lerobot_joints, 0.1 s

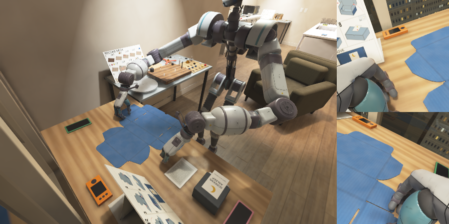R joints 64 46 -48 85 56 -60 26, 796 -302 25, -15 16 -98, 99 9 -13, 29, tips 22 33 153, 30 82 154, 6 82 154. L joints 73 38 -59 85 49 -62 51, 828 160 43, -13 -26 -96, -99 -6 15, 30, tips 21 -33 153, 30 -83 155, 5 -83 155. Torso joints 487. Base. Camera 1232 519 751, -58 -54 -62, -70 71 4
{"right_j1.pos": 64.0, "right_j2.pos": 46.4, "right_j3.pos": -47.9, "right_j4.pos": 85.1, "right_j5.pos": 55.8, "right_j6.pos": -59.7, "right_j7.pos": 25.9, "right_grip.pos": 24, "right_thumb_x.pos": 21.7, "right_thumb_y.pos": 32.6, "right_thumb_z.pos": 153.3, "right_index_x.pos": 29.6, "right_index_y.pos": 82.0, "right_index_z.pos": 154.1, "right_middle_x.pos": 5.8, "right_middle_y.pos": 82.2, "right_middle_z.pos": 153.7, "left_j1.pos": 73.0, "left_j2.pos": 38.0, "left_j3.pos": -59.5, "left_j4.pos": 85.0, "left_j5.pos": 48.9, "left_j6.pos": -61.7, "left_j7.pos": 50.7, "left_grip.pos": 25, "left_thumb_x.pos": 21.4, "left_thumb_y.pos": -32.8, "left_thumb_z.pos": 153.4, "left_index_x.pos": 29.7, "left_index_y.pos": -83.1, "left_index_z.pos": 154.6, "left_middle_x.pos": 5.4, "left_middle_y.pos": -83.4, "left_middle_z.pos": 155.1, "t1.pos": 486.8, "forward.pos": 0.0, "left.pos": 0.0, "turn_left.pos": 0.0}

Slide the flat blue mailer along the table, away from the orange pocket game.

{"right_j1.pos": 64.0, "right_j2.pos": 46.2, "right_j3.pos": -48.0, "right_j4.pos": 84.7, "right_j5.pos": 56.1, "right_j6.pos": -59.8, "right_j7.pos": 25.7, "right_grip.pos": 26, "right_thumb_x.pos": 21.8, "right_thumb_y.pos": 32.5, "right_thumb_z.pos": 153.3, "right_index_x.pos": 29.6, "right_index_y.pos": 83.9, "right_index_z.pos": 155.1, "right_middle_x.pos": 5.8, "right_middle_y.pos": 84.2, "right_middle_z.pos": 154.7, "left_j1.pos": 73.1, "left_j2.pos": 37.9, "left_j3.pos": -59.4, "left_j4.pos": 84.9, "left_j5.pos": 49.0, "left_j6.pos": -61.8, "left_j7.pos": 50.7, "left_grip.pos": 25, "left_thumb_x.pos": 21.7, "left_thumb_y.pos": -32.8, "left_thumb_z.pos": 153.4, "left_index_x.pos": 29.7, "left_index_y.pos": -83.0, "left_index_z.pos": 155.0, "left_middle_x.pos": 5.4, "left_middle_y.pos": -83.9, "left_middle_z.pos": 155.3, "t1.pos": 486.3, "forward.pos": 0.1, "left.pos": -0.2, "turn_left.pos": 0.0}
